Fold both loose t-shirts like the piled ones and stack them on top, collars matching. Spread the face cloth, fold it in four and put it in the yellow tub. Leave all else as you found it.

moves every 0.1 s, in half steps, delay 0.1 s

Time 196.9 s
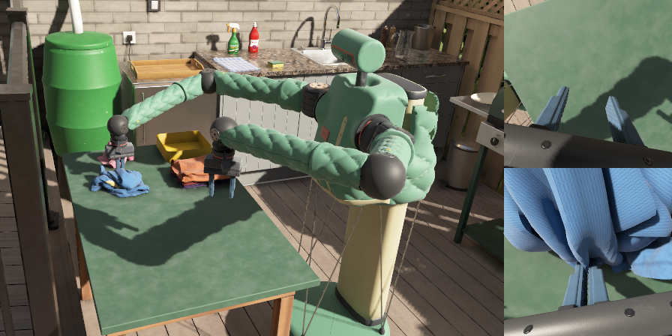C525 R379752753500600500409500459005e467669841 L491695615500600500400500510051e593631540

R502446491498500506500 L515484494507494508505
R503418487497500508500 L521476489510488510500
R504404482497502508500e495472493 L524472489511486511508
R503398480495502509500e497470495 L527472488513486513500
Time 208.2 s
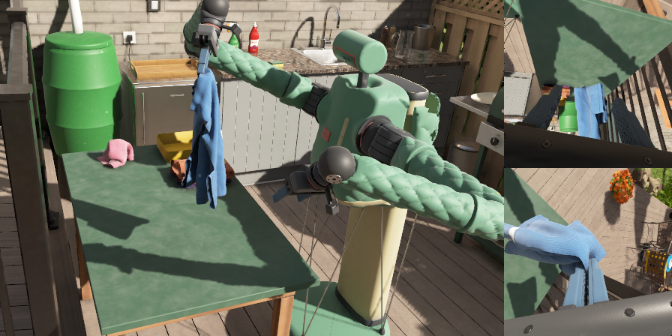C525 R472601623490578438489438423004e460612771 L536663556459575552412482456068e680660537

R516514464503474500500 L493522461479520494500
R516516464503472500500 L491524460479520494496
R516518464502472501500 L491526460477520494500
R517518465502474501500 L491526463477520494497e456482491
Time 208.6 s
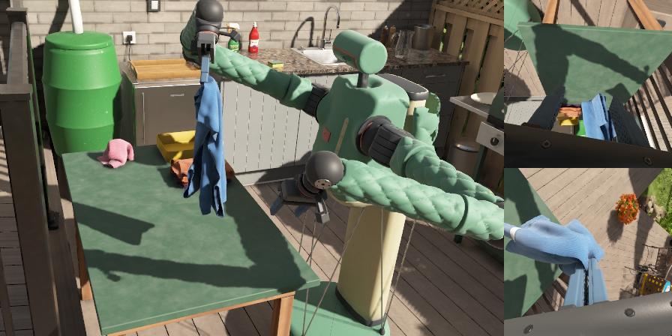C525 R475605614502580440504439420004e459616762 L534669547470584546406481473061e673658535

R517518465503476500500 L490526464478522495500
R519518464503474500500 L489526463479522494496
R519518464503474500500 L489530463479520494500
R519520464503474500500 L486528466479520494497
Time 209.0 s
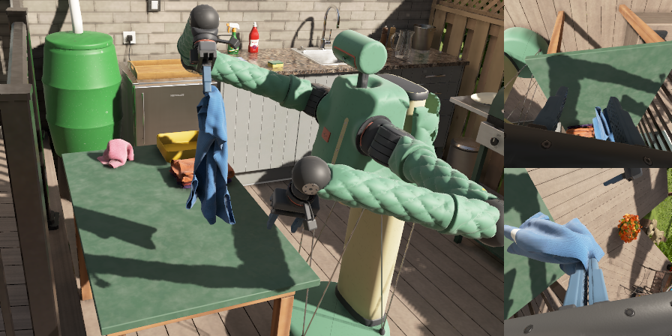C525 R479610606512581442518441421004e459620752 L532675539480591537402482490054e666655533

R516518467502476501500 L488526470479518494500
R515516471502478501500 L489522476481518495500
R513512480502484501500 L492518481485514496500
R510506487500488500500 L496512486491510498500
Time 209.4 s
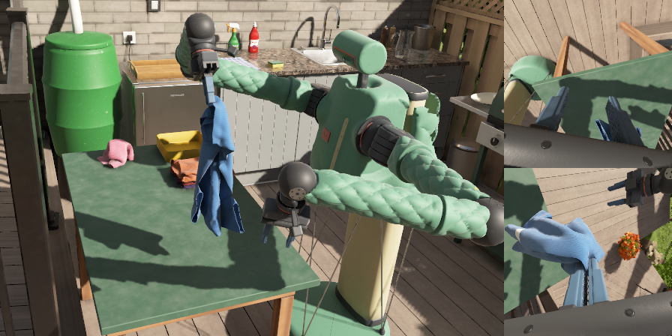C525 R481614599521582447531443424004e460625742 L529681532488596526401486505051e660654532

R508502496 L498504496494504501500
hold
R502496504 L500494503
hold
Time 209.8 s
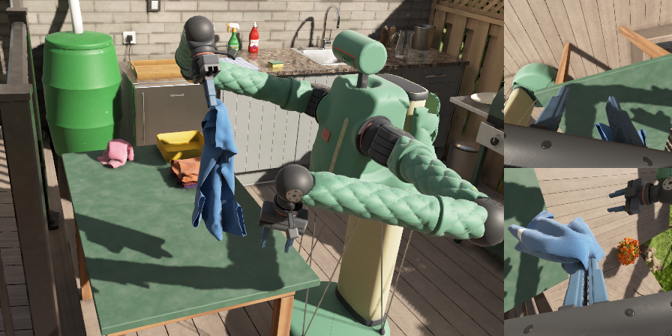C525 R483615597523582448534443425004e460626740 L529683530489597524401487509051e659654532

L500496503
hold
hold
hold
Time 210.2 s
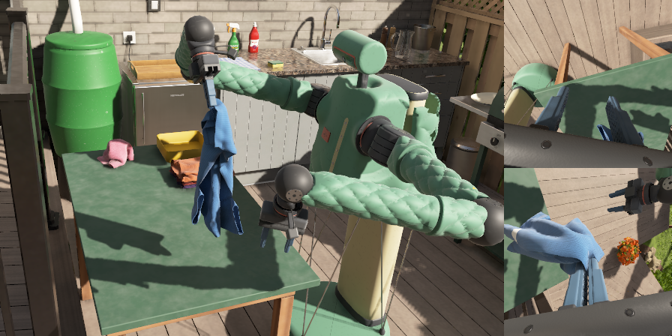C525 R482615597523582448534443425004e460626739 L528683530489596524401487509051e658654532

hold
hold
R499496504 L500496503
R499496504
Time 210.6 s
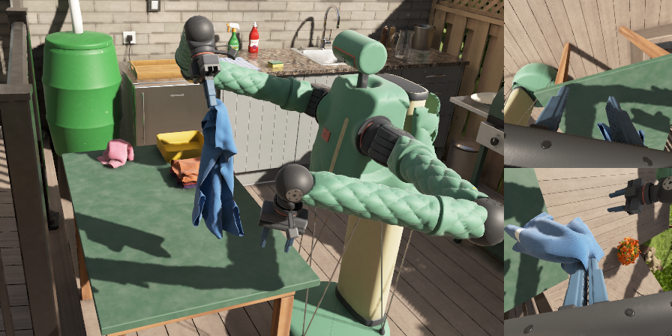C525 R482615597523582448534443425004e460626739 L528683530489596524401487509051e658654532

hold
hold
hold
hold
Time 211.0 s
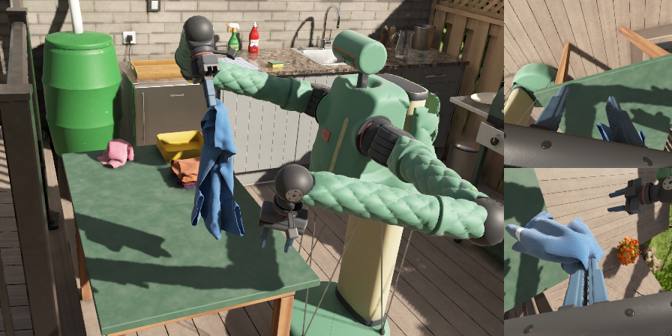C525 R482615597523582448534443425004e460626740 L528683530489596524401487509051e658654532

hold
hold
hold
hold
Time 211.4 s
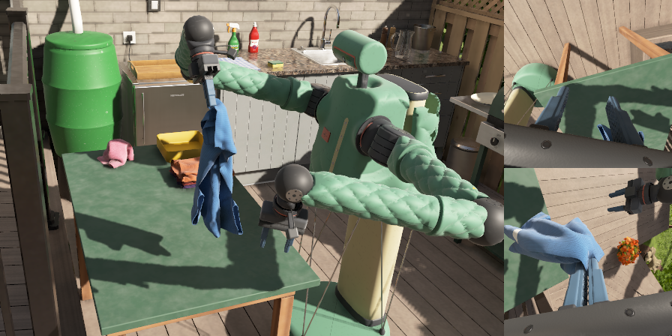C525 R482615597523582448534443425004e460626740 L528683530489596524401487509051e658654532

hold
hold
hold
hold
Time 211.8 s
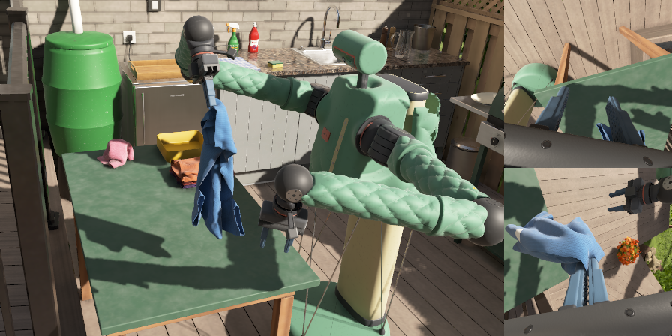C525 R482615597523582448534443425004e460626740 L528683530489596524401487509051e658654532

hold
hold
hold
hold
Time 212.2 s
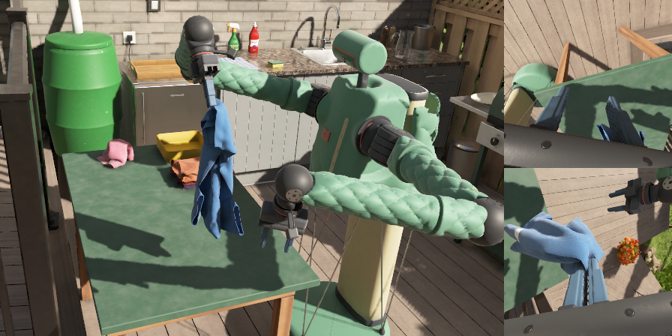C525 R482615597523582448534443425004e460626740 L528683530489596524401487509051e658654532

hold
hold
hold
hold
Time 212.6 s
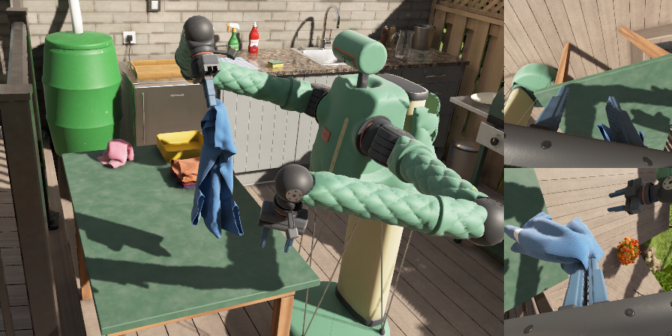C525 R482615597523582448534443425004e460626740 L528683530489596524401487509051e658654532

hold
hold
hold
hold
hold
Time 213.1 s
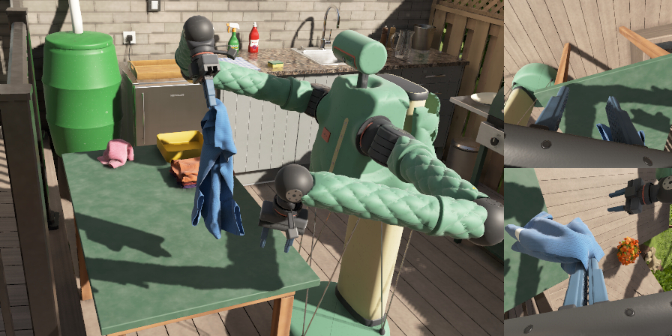C525 R482615597523582448534443425004e460626740 L528683530489596524401487509051e658654532

hold
hold
hold
hold
R502518507502498501500
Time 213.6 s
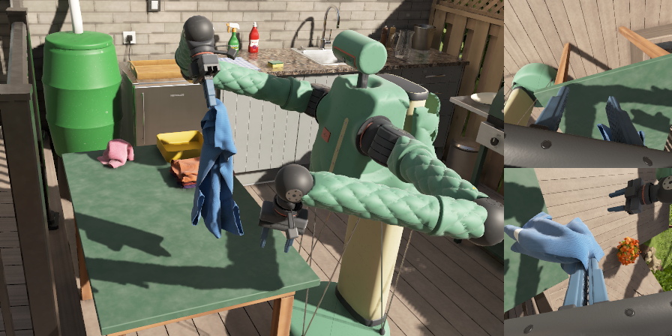C525 R482615597523582448534443425004e460626740 L528683530489596524401487509051e658654532

R500542510
R495568516504500501500
R493578522504500501500
R493582525506500502500e486542514
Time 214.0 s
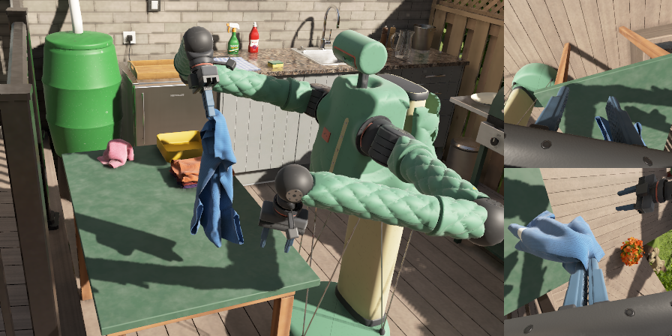C525 R481626599523583449534444424004e458630742 L528683530489596524401486509051e658654532

R492580527506498502500e488540516
R491574531
R489574537503500502500
R482570545
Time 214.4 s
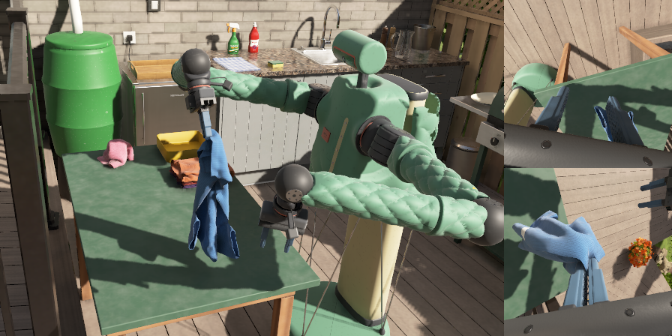C525 R479643604522585452535447423004e455638748 L528683530489596524401486509051e658654532

R480568551
R479566555503498500500
R478564559
R477564561503500502500
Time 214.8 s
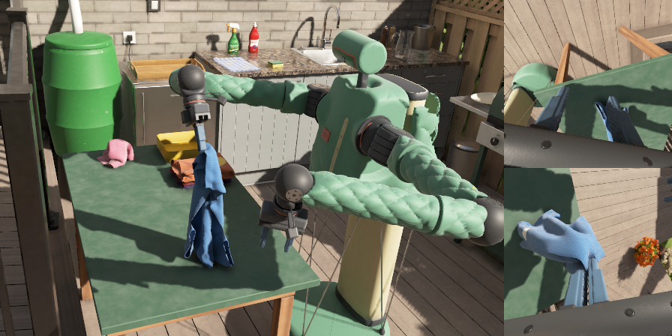C525 R475658614522586453536448422004e451648759 L528683530489597524401487509051e658653532

R474564561
R476562560e496538548
R477566561503498500500
R478564559
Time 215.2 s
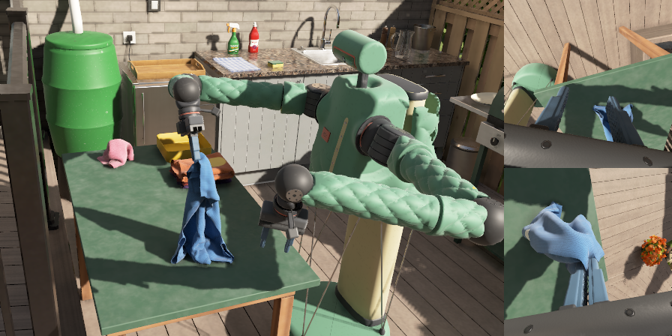C525 R469671626520586454536450421004e450656772 L528683530489596524401486509051e659654532

R477564558503500500500
R477562558502500501500 L500496503
R476564560503500502500
R477562558
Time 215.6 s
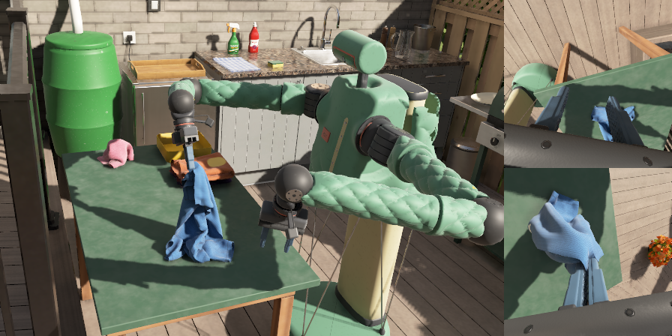C525 R464685637520587455536451421004e450664784 L528683530489596524401486509051e658654532

R477564558
R476562560502500501500e508532547
R476560560e510528546
R476560560502500501500e511530547
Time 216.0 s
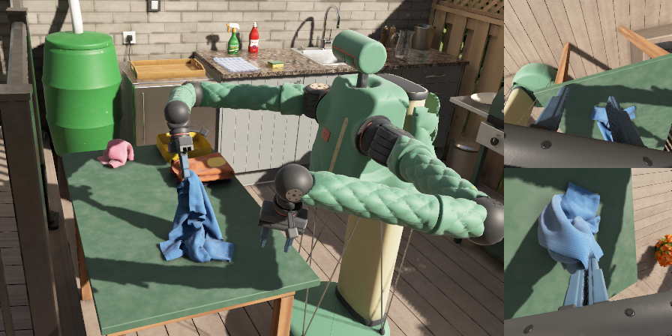C525 R459699649520588456536452420004e451671796 L528683530489596524401486509051e658654532

R478562559503500500500
R477562561
R474562561503500502500
R476560560
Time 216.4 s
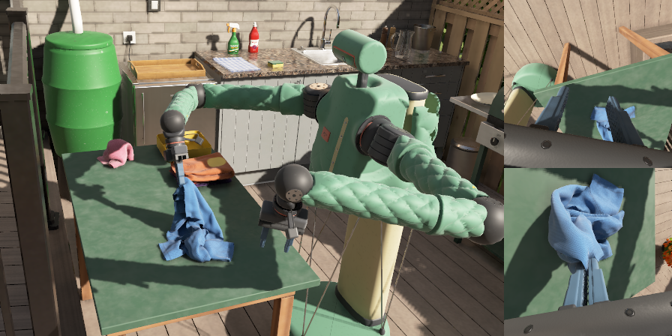C525 R454712661520588457536453419004e454677808 L528683530489596524401486509051e658653532

R476558560
R475562564503500500500
R474560561e516518538
R474562561503500502500e517520536
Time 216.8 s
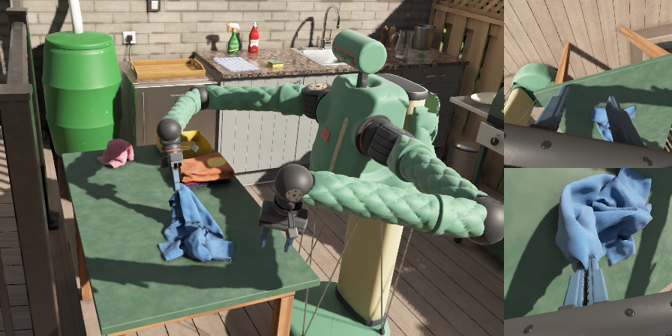C525 R448725673519589459536455419004e458682819 L528683530489596524401486509051e658653532

R476560560e519522538
R477562561e518524529
R477560558502500501500
R478558554504500501500
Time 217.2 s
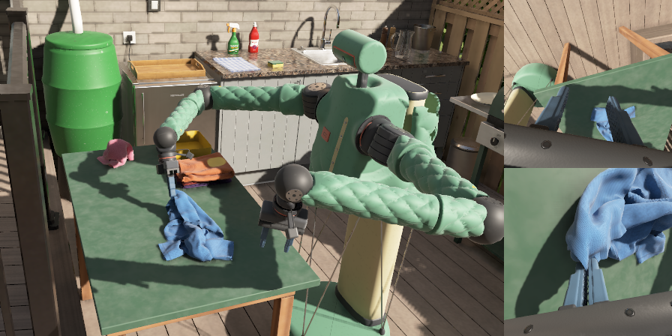C525 R443738685518590460537456418004e462685829 L528683530489596524401486509051e658654532

R481550546
R486542537503498502500
R490528528
R496512515
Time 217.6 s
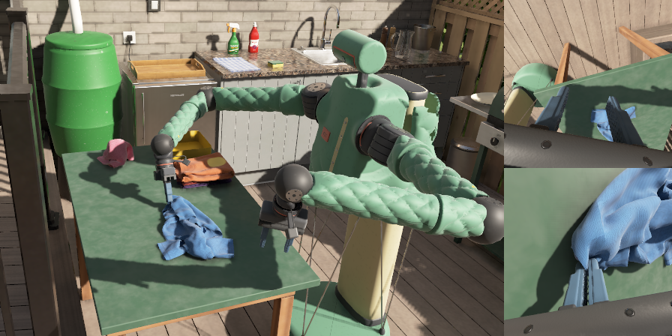C525 R439749693517591462538458418004e466689835 L528683530489596524401487509051e658654532

hold
R502498501
hold
R500498503
hold
R499498502
hold
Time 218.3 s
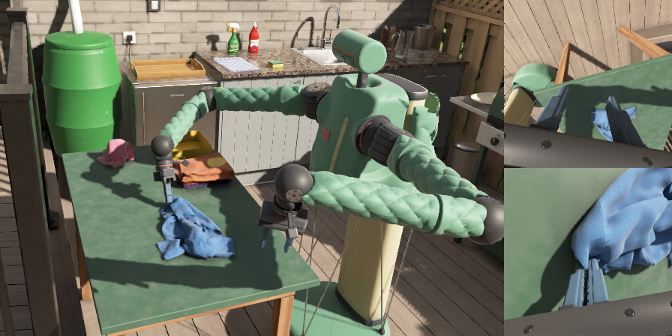C525 R438750694517591462538458417004e466689836 L528683530489596524401487509051e658654532

hold
R502498501
R502498501500500500500
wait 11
R499496507500500500526
R498494509500502500500
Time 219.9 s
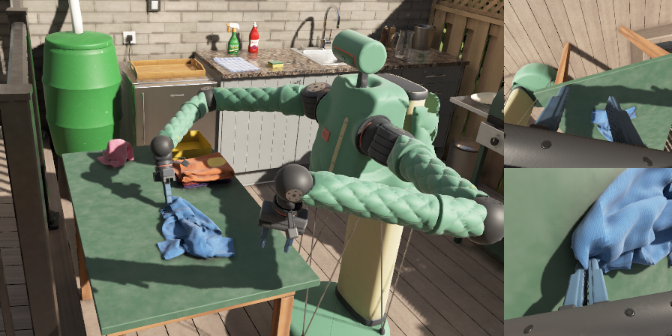C525 R438750694517591462538458417004e466689836 L528683530489596524401487509051e658654532

hold
hold
R500498503
hold
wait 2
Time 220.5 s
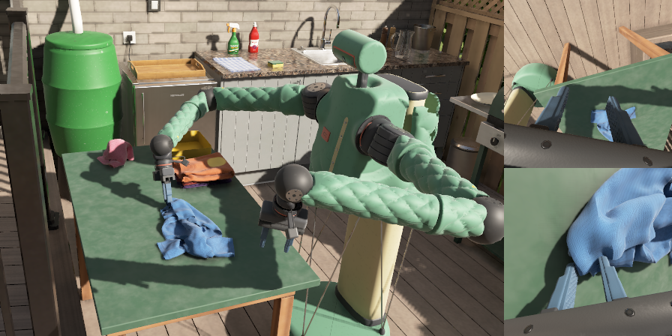C525 R438750695517591462537458417030e467689836 L528683530489596524401487509051e658654532

R496476515503504500500
R492452527508508499500
R492434527514516501500
R498430516518520499503e484460482
